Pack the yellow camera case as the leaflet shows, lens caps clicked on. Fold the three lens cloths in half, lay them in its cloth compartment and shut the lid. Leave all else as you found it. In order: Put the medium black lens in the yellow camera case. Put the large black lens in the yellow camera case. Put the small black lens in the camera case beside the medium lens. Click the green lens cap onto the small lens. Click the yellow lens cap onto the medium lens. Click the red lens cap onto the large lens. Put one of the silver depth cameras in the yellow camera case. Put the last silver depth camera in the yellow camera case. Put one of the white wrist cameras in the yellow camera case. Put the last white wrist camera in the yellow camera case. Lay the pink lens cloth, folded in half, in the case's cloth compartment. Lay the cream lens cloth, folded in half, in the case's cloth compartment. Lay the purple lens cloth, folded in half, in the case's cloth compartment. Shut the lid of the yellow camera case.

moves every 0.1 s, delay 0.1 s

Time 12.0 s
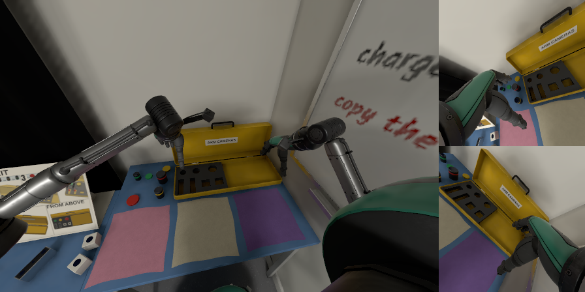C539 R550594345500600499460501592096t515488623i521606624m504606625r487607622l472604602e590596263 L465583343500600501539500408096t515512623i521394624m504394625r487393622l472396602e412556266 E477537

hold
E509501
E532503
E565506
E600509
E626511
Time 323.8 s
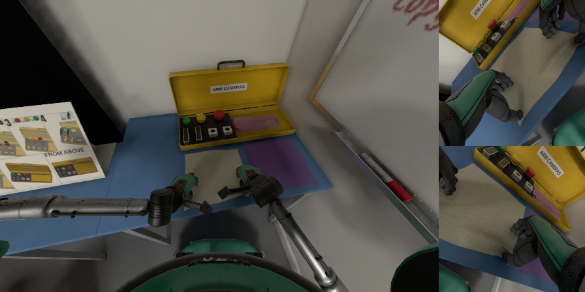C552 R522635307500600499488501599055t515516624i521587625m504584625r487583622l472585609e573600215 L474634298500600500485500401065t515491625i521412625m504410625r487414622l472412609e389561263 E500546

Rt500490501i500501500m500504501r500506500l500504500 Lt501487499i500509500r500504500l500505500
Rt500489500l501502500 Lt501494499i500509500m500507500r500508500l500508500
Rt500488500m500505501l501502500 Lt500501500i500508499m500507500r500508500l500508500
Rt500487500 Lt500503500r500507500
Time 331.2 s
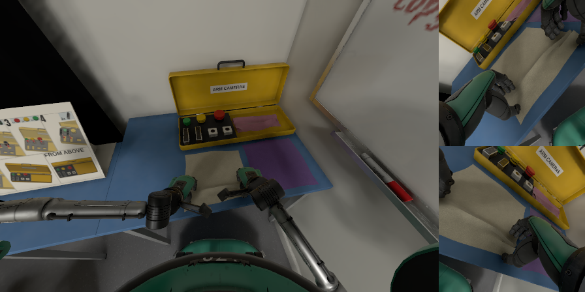C552 R521634305500600499489501599049t515515624i521579625m504578625r488579622l473581609e572600213 L473633297500600500485500401038t515479624i521426625m504426625r487426622l473424609e388561262 E500546

R500506499 L500506500
R500506499
Rm501502500
hold
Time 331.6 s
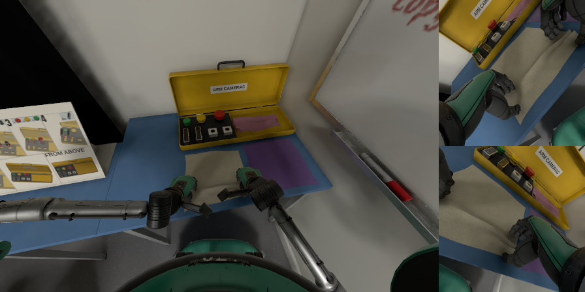C552 R521635306500600500489500599048t515515624i521579625m504578625r488579622l473581609e572600213 L474634297500600500485500401038t514479624i521427625m504427625r487426622l473424609e388562263 E500546

Rm501502501
Lt501498500i500502500m500502500r500502500l500502500
Ri500500501 Lt501495499m500501500r500505500l500506500
Lt502487497i500506499m500503499
Rt500499501 Lt502479495i500510498m500505499
Lt503478495
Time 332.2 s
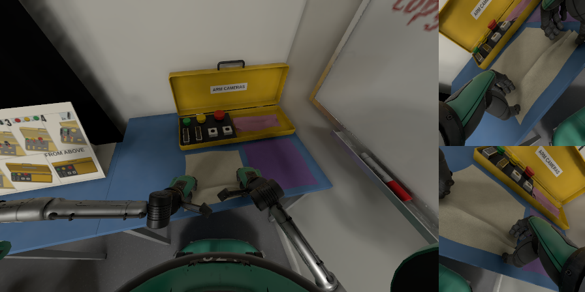C552 R521635306499600500489500599048t515515624i521579625m504578625r488579622l473581609e572600213 L474634297500600500485500401032t515475623i521427625m504428625r487431622l473429609e388562263 E500546

Li500510498m500504499r500502500l500502500
Rm500502501 Lt499515504i500500501m500498501r500497500l500497500
Lt498519505
Rt500499500m500503502
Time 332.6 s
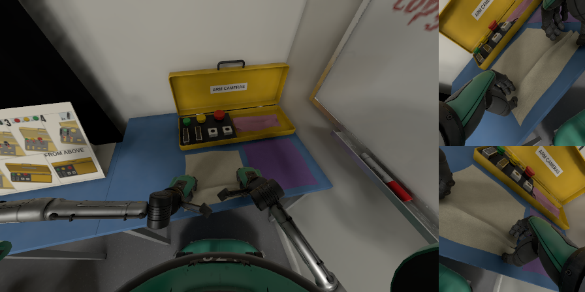C552 R521634305499600499489501599048t515515625i521578626m504578625r488579622l473581609e572600213 L474634298501600501485501401020t516466622i521429625m504431624r487431622l473429609e388562262 E500546

Li500500501
Lt500508502
Lt500509502m500498501
R500500501500500500500t500499499 L500500501500500500500t500510502m500499501
Rm500504501 Lt500511501
Lt500510501
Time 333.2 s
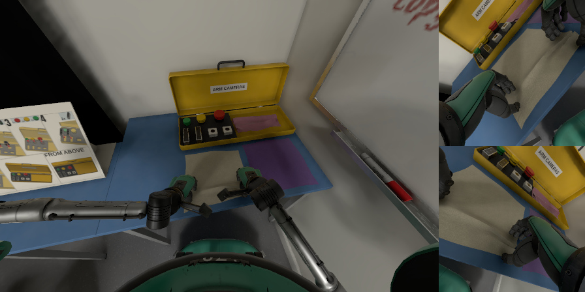C552 R521634305500600500489500599049t515515624i521579626m504579626r488579622l473581609e572600213 L474633298501600502485502401032t515476625i521429626m504429626r487428622l473427609e388562262 E500546

Lm500500499
Rt500501500
Lt499506500
Rm500503500
Lt499504500
hold
Lt500502500
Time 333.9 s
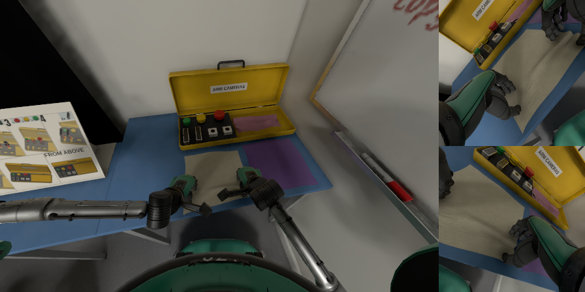C552 R521634305500600500489500599049t515515624i521579626m504580625r488579622l473581609e572600212 L474633298501600501485501401036t515480624i521429626m504429625r487428622l473427609e388562262 E500546

R500501500 Lt500501500
R500502499m500501500 L500498499
R500503498499500500500 L500496499t500505500i500496499m500496500r500496500l500495500
R500505498 L499496498t500510500i500490499m500491500r500490500l500491500
R500506498t500503500i500496499m500497500r500497500l500496500 L499498496t500507500
Rt500505501i500495500m500496501r500495500l500494500 L500499494t500503500i500494500l500494500
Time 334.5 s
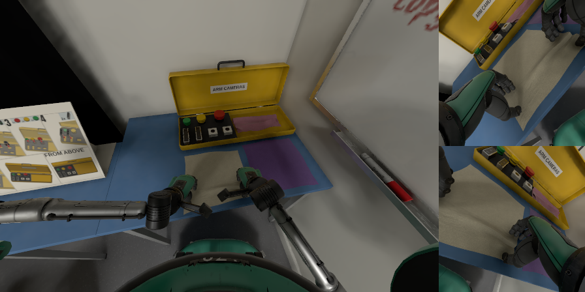C552 R521634305499600500489500599049t515516624i521579626m504580625r488579622l473581609e572600212 L474632297501600501485502401044t515484624i521425625m504425625r487424622l473422609e388561262 E500546

R500506498498499499500r500495500l500494500 L500500494
Ri500495500m500499500r500495500l500494500 L499500495
Rt500505500i500495500r500495500l500494500 L499500495
Rt500506500i500494500r500495500l500495500
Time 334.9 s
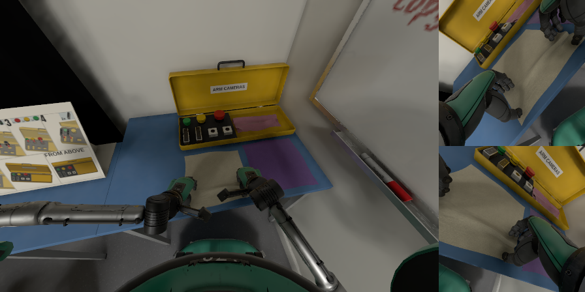C552 R521634305500600499489501599046t515517625i521574626m504580626r488574622l473574609e572600213 L473632295501600502485502401053t515488624i521419625m504420625r487419622l473416609e388562261 E500546

Ri500495500m500499500r500495500l500495500
Rt500506500i500494500r500494500l500495500
Rt501511498i500494499m500498500r500501500l500502500
Rt502528493i500485496m500493499r500502500
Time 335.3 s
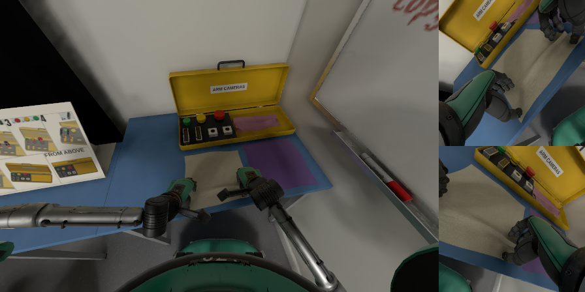C552 R521634305500600499489501599044t515517625i521572626m504580625r488567622l472568609e572600213 L473632294501600502485502401053t515487624i521419625m504420625r487419622l473416609e387562260 E500546

Rt504542484i500477492m501488497r500502500l500503500
Rt504537484i499475492m501488497r500499500
Rt503522489i499484494m500488497r500497500l500497500
Rt503516492i499485495m500490499r500496500l500496500
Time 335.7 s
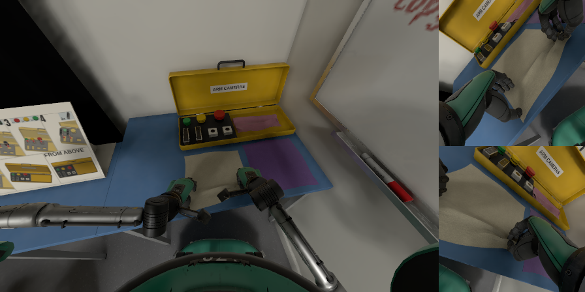C552 R521635305500600499489501599005t516547617i521559623m504573623r488568622l472570609e573600212 L473632294501600501485501401053t515487624i521419625m504420625r487419622l473416609e387562260 E500546

Rt503517491i499482494m500493499r500495500l500495500
Rt503518491i499480494m500495500r500495500l500495500
Rt504519490i499479493r500496500l500496500
Rt504520489i500478492m500496500r500496500l500496500
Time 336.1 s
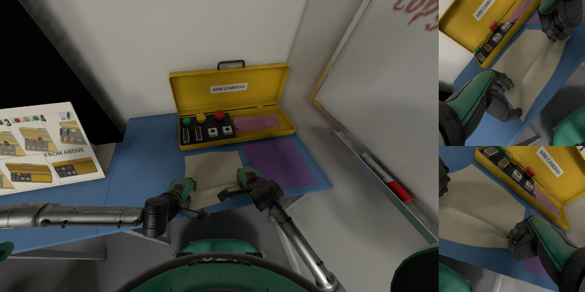C552 R521635305500600499489501599000t515548618i520560624m504562622r488563622l472565609e573600213 L473632294501600502485502401053t515487624i521419625m504420625r487419622l473416609e387562260 E500546

Rt505522488i501477491m500496499r500496500l500497500
Rm500496499l500497500
Rt507523488i503476491m500496499
Rt507523487r500498500l500498500
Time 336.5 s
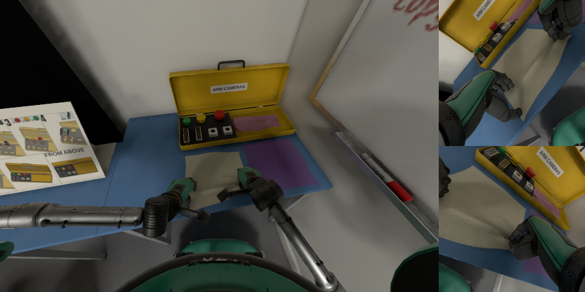C552 R521635305499600499488501599000t512548619i516560625m504561622r488558622l472560609e573600213 L473632294501600502485502401053t515487624i521419625m504420625r487419622l473416609e387562260 E500546

Rt507524487i503475490m500495499
Ri497475489m500494498r500498500l500498500
Rt505522487r500498500
Ri498475489m501493498l501498500
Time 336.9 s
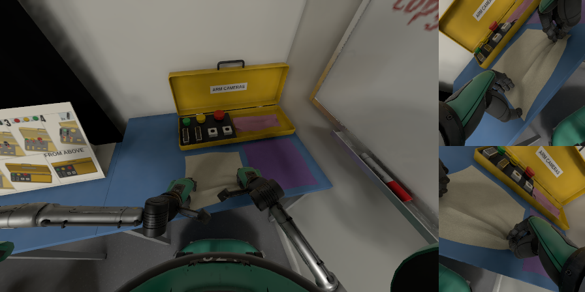C552 R521634305499600499489500599000t514551618i521558625m503561623r488556622l472559609e572600213 L473632294501600502485502401053t515487624i521419625m504420625r487419622l473416609e387562260 E500546

R500504498t506523487r500498500
R500501498i497475489l500498500
R499498498499500500500t505523486i496474489m501493497
R499495498t505524485r500499500
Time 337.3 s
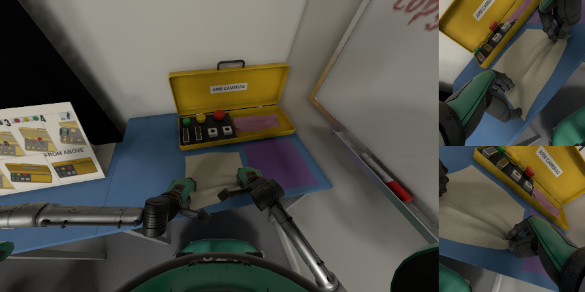C552 R522634305500600499489501599000t515551619i523558626m504561624r488554622l473557609e572600213 L473632294501600501485502401053t515487624i521419625m504420625r487419622l473416609e387562260 E500546

R500493498i496473488m500492497l500499500 L501499500
R500490500m500491497r500499500 L503499501
R500490500r500499500l500499500 L504500502
R500490500t507525485i496474488r500499500 L504500502500500501500
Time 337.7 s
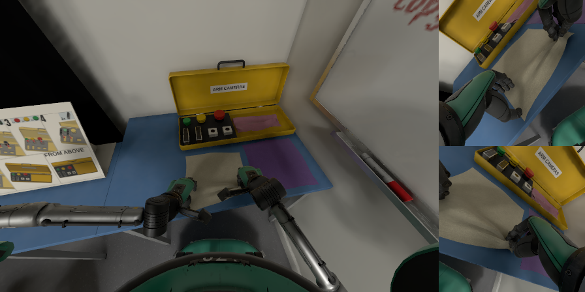C552 R522631305500600499489501599000t513551619i523556626m504560624r488553622l472555609e572600213 L474632294501600501485502401053t515487624i521419625m504420625r487419622l473416609e388562261 E500546

R500491500l500499500 L503500501
Rm501490496r500499500
Rt507525484i496473487r500498500l501498500
hold
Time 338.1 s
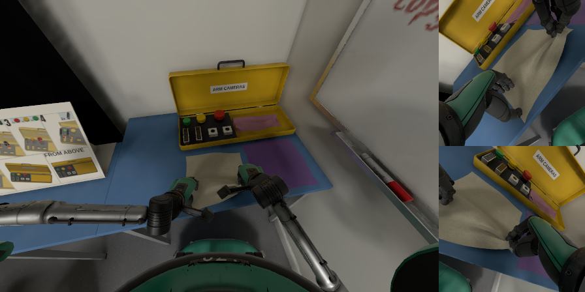C552 R522628304500600499489501599000t513551619i523556627m504560625r488552622l472554609e572600213 L475632294500600501485501401053t515487624i521419625m504420625r487419622l473416609e389563262 E500546

Rt507526484
Rt506522487i496475489m501491496 L501501500500501500500
R500498500t505520490i496477490m500492497 L504502498500502500500
R500497500t505518491i496478491 L505503497
R500497500t505517491i496479491 L503503498
